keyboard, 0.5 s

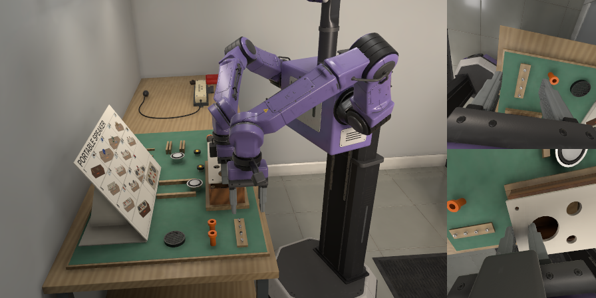R -16 616 1030, 0 100 0, -5 0 100, 23. L 38 579 821, 0 100 0, -100 0 -5, 61. Base. Camera 732, -2 45 89, 100 4 0

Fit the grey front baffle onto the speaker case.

R> f11 x22
